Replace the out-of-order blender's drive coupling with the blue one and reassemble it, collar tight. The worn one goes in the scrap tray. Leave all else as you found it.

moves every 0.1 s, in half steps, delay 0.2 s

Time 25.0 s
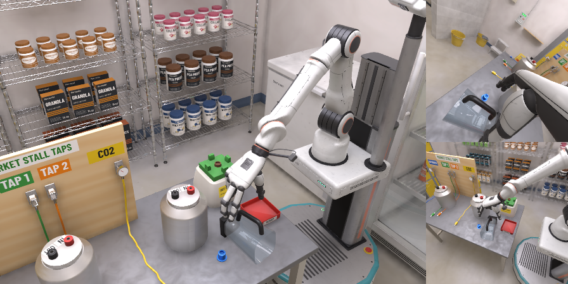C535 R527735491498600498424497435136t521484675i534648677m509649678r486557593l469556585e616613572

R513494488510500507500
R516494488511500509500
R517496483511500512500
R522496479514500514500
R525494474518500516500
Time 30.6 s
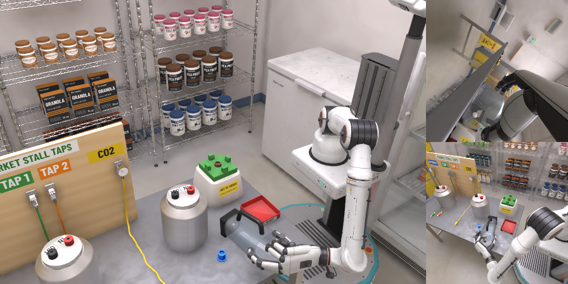C535 R544766472434508575425500434111t521500676i534634678m509630678r486557594l469556585e618667500

Rt502537499i499483501m500489499r500500496l501501496
Rt502537498i499482501m500485499r500500496
R500496503r500500496l501501496
R498490504496500498500m500484499r500500496
R496480507492500494500r500501496l501501497
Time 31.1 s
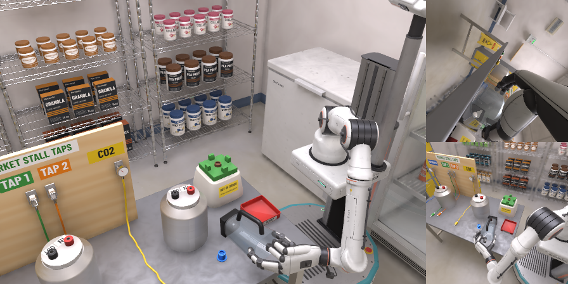C535 R544765472434508575425500434106t521505677i534632678m509632678r486557589l470557580e618666500

R493468510488500490500t502534498r500501496l500501497
R490458512485500487500
R488452517482500484500r499501496l500501497
R485450519479500481500
R485450517478500480500r499501497l500501497
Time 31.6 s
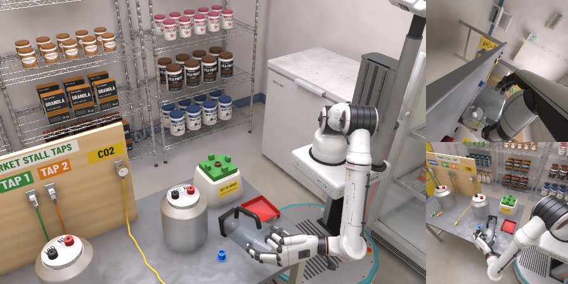C535 R541758475435523573425500434106t522505677i534632678m509632678r486558583l470558575e616652508

R486450514478500482500
R488450511478500482500r500502498
R490452507478502480500
R489456503478504480500
R486460500478506482500
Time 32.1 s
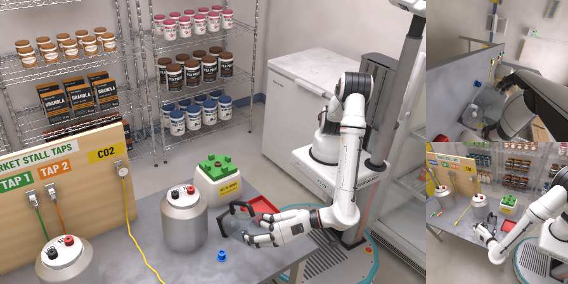C535 R538747477442549565425500433106t522505677i534632678m509632678r486560580l469559572e614632526

R484462498479508484500
R483464497479512484500
R482468495481514485500
R480472497479516487500
R483474500480516488500
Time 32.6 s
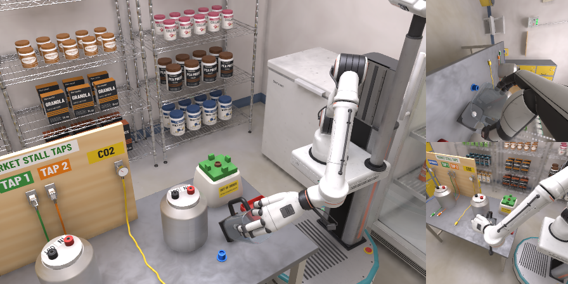C535 R534739476458570558419500441106t522505677i534632678m509632678r486560580l469559572e612625538

R483476502480516488500
R484478504480518488500
R484480507480518491500
R486482508482518492500t500534498r499501499
R487482512480518491500
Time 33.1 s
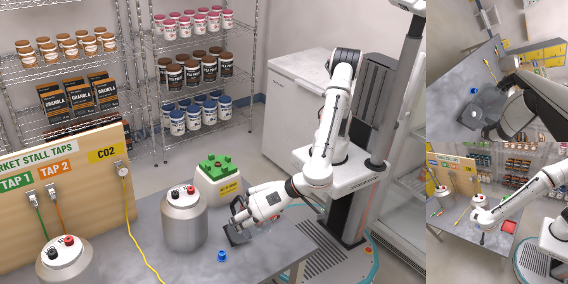C535 R530735476476584549411500455106t522505677i534632678m509632678r486560580l469559572e610622543

R488484517479518492500
R491486520480518494500
R492486524480520494500
R494486528480518494500
R494486534479516495500
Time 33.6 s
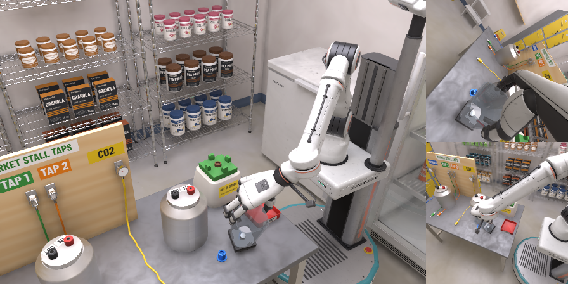C535 R528732479490593534404500472106t522505677i534632678m509632678r485561579l469559572e610619550

R496490540479516495500
R496494545477514497500
R495496549477512497500
R495496547477510497500
R496496542479508498500
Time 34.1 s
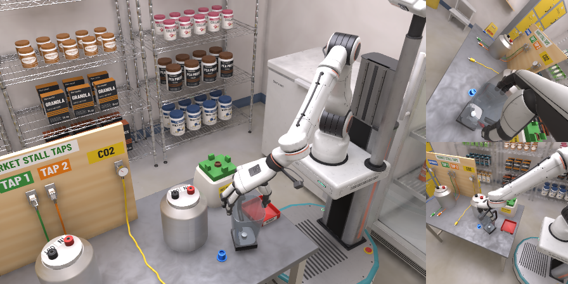C535 R527732489498599514401500485106t522505677i534632678m509632678r485561579l469559572e613615562

R499498534484504498500
R499498523490502498500
R500498514
R500496506499500501500
hold
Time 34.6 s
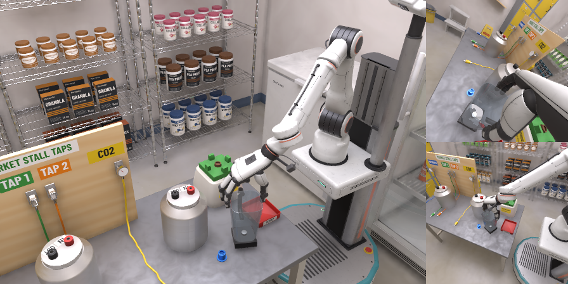C535 R526732496500600500401500489106t521505677i534632678m509632678r485561579l469559572e617613570

hold
hold
hold
hold
hold
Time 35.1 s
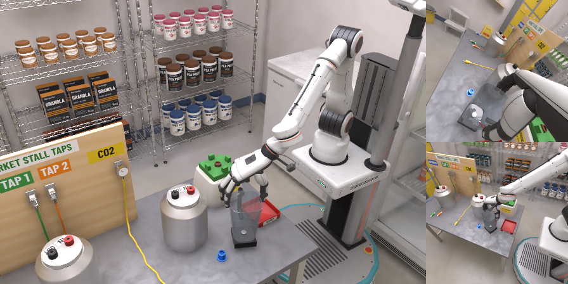C535 R526732495500600500401500489106t521505677i534632678m509632678r485561579l469559572e617613570

hold
R500474506
R497450514499502499500
R488428534499510499500
R479418556500516500500
R474416569500518500500
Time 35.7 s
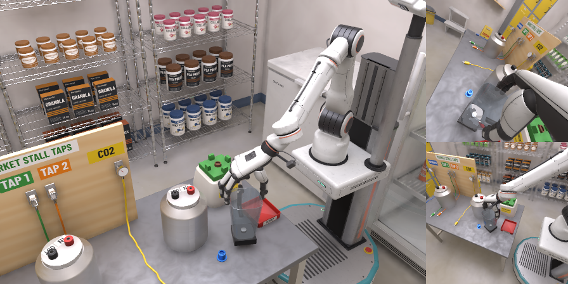C535 R526726498500600500400500491106t521505677i534632678m509632678r485561579l469559572e621612574

R471418574500522500500
R468418577500524500500
R464418576503524500500
R460422574503524500500
R453426570503526500500
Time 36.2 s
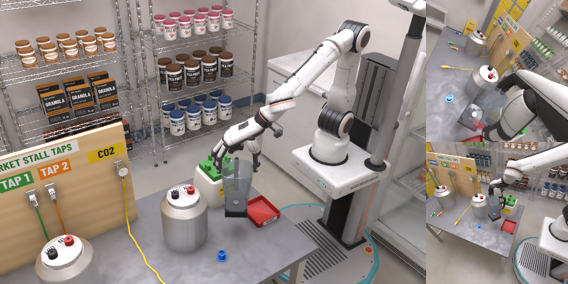C535 R518704516500600499401500510106t521505677i534632678m509632678r485561579l469559572e629612583

R440434568503528500500
R428442563503530500500
R415456559501532501500
R410474553501532501500
R405494549501530501500
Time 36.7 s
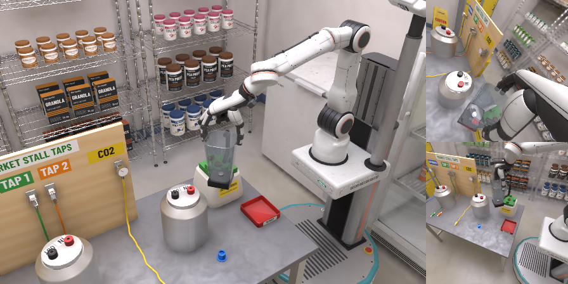C535 R502687534501600499407501536106t521505677i534632678m509632678r485561579l469559572e622612579

R401512544503530503500
R406534537503530503500
R412554529501528501500
R416568519501526501500
R425576511503524503500
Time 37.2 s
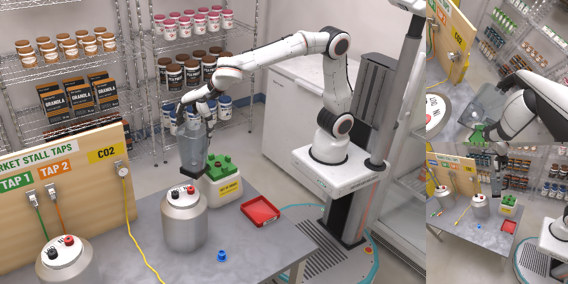C535 R477690546501600499420501561106t521505677i534632678m509632678r485561579l469559572e598618569

R431582503501524504500
R435588496501524504500
R439590491500524503500
R445588489500522503500t502534498m498484498r500501500
R461580491500516503500
